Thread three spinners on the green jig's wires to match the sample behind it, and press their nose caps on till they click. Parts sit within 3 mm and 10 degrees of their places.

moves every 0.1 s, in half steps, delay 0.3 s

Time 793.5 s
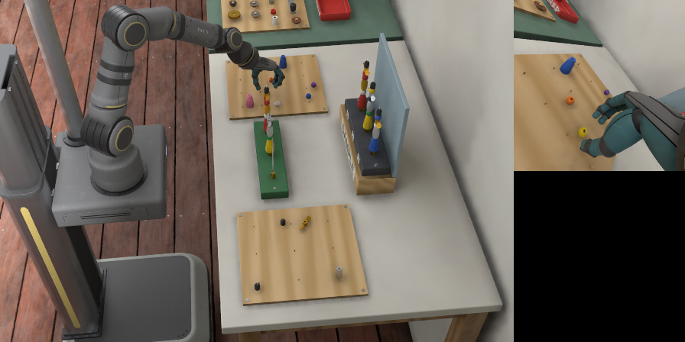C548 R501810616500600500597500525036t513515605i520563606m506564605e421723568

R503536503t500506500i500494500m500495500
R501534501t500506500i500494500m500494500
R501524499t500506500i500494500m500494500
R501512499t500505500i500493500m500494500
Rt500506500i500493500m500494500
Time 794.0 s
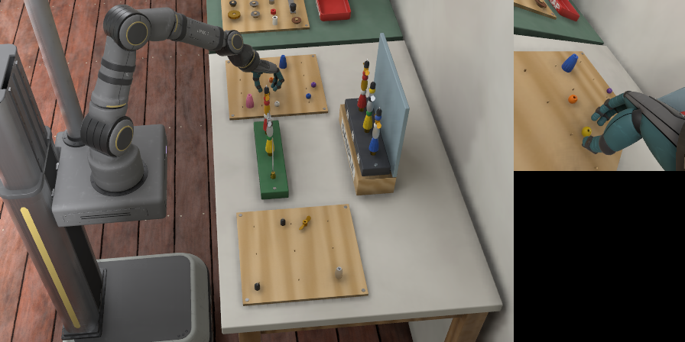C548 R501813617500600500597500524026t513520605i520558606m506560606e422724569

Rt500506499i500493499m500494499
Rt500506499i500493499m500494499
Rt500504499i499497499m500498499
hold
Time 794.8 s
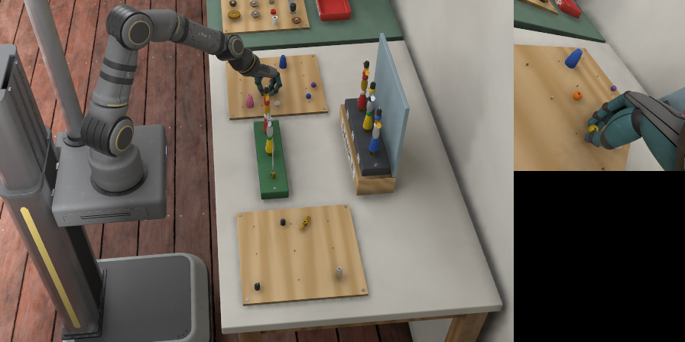C548 R501816617500600500597500524009t513527605i520547606m506550606e423725571

R502394469500506500500
R502378452500508500500
R502374438500508500500
R501376428500508500500
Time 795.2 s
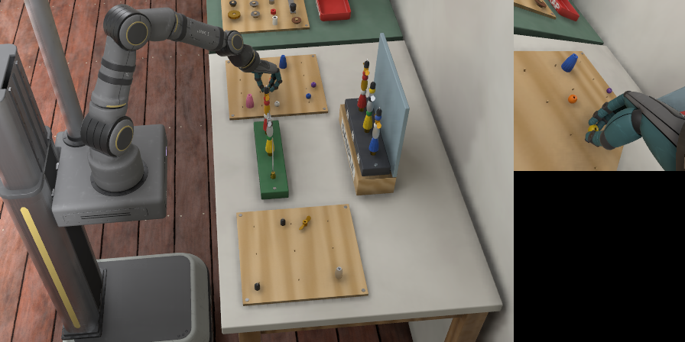C548 R501811616500600500597500524009t513528605i520548606m506551605e422723568

R500378419500508500500
R500386411500508500500
R500396402499508501500
R501412390499508501500
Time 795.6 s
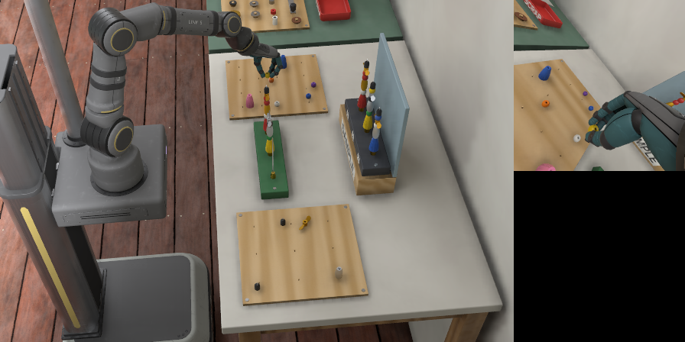C548 R502793609500600500598500520009t513528605i520548606m506551605e416718556

R501428378499508501500
R501454367500508500500
R501478361500508500500
R503504360500508500500
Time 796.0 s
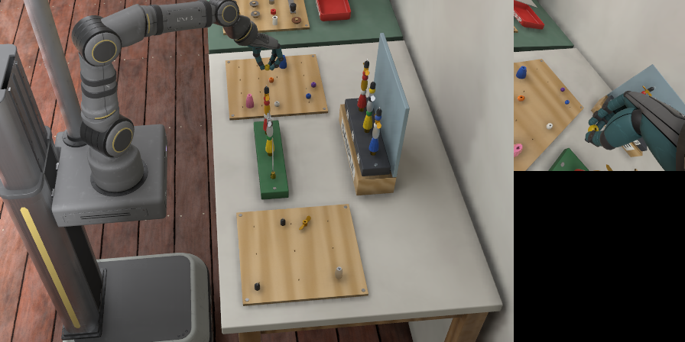C548 R502772591500600500599500515009t513528605i520548606m506551605e409716545

R503518366500508500500
R501526390
R500526419499504501500e490504479
R502518455
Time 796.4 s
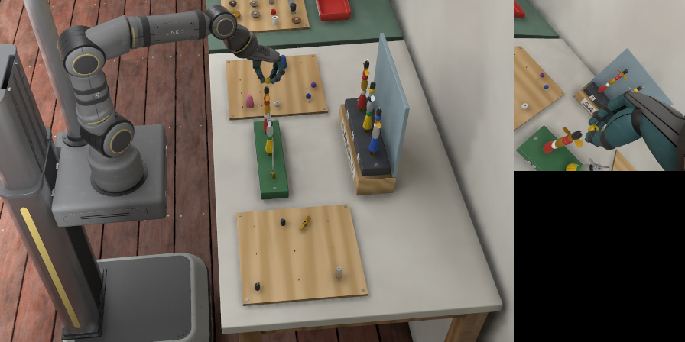C548 R502766569500600501599500510009t513528605i520548606m506551605e402716536

hold
hold
hold
R500500500
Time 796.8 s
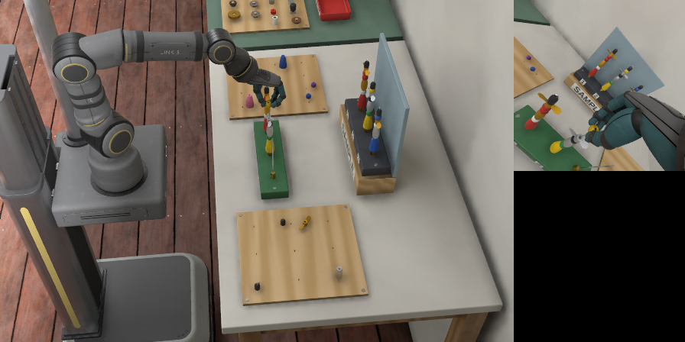C548 R502770553500600500600500507009t513528605i520548606m506551605e400717532

hold
R500504500
R503510500
R503518500t501505498
R503524500
R500530500
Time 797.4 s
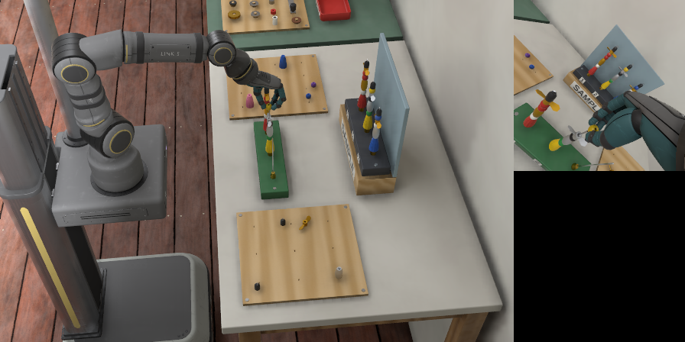C548 R502771553500600500600500507009t513528605i520548606m506551605e400717532

R500534500
R500530500
hold
hold
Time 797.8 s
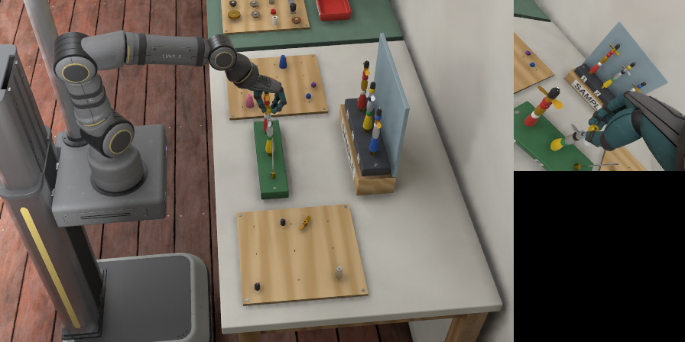C548 R502775553500600500600500507009t513528604i520548606m506551605e400716533

hold
hold
R501502499t500502500i500499500m500499500
Rt500499500i500499500m500499500
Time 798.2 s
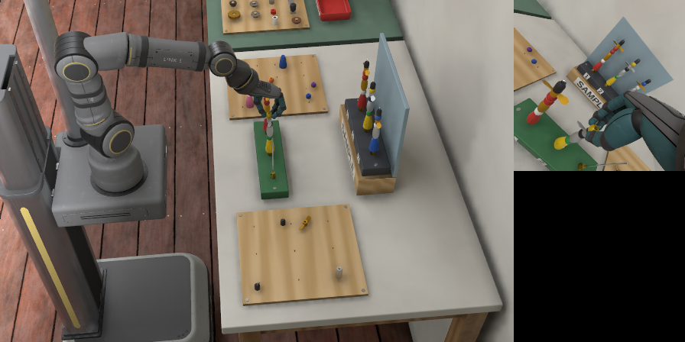C548 R502778553500600500600500507009t513528604i520548606m506551605e401716533

R501504499i500501500m500501500
Rt500499500i500502500m500502500
R501500499t500498500i500503500m500503500
R501494499t500497500i500503500m500503500
R503482491t500492500i500510500m500508500
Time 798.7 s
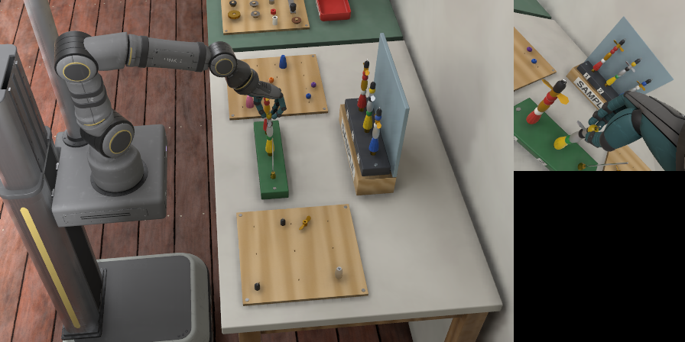C548 R502779553500600500600500507011t513527605i520549606m506551606e401716533

R505472477500502500500t500491500i500511500m500509500
R513470440500508500500
R520478405500514500500
R524492378500522500500
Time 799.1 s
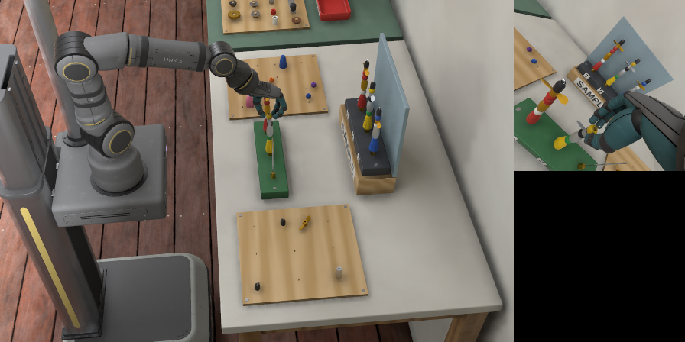C548 R502778552500600500600500507019t513523605i520553606m506556606e401716533

R522506368500530500500
R520518365500536500500i500500499m499500499
R514524365500538500500
R507530364500534500500
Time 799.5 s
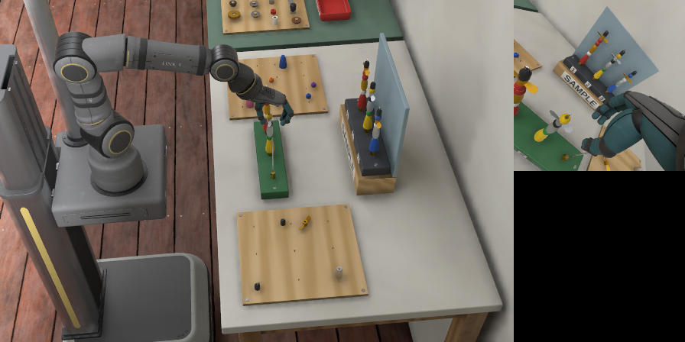C548 R505774540500600500600500501033t512517605i520562606m506563606e401716533

R500534366500528500500
R494540369499520499500
R488544369497514500500
R481548370
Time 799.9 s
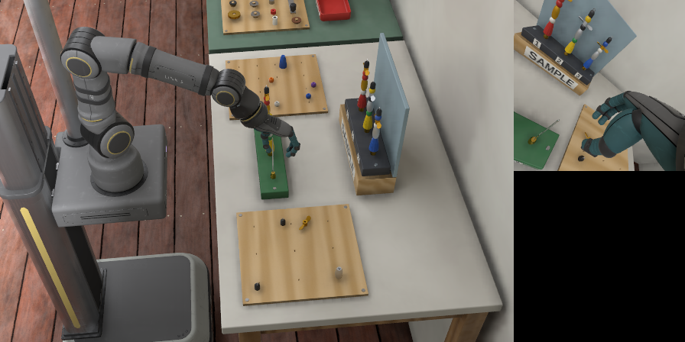C548 R507778517500600501598501480033t512516605i520562605m505563605e406716537

R476552373499502499500
R472558377500496500500
R467560382500494500500
R463564383500492500500e573534454
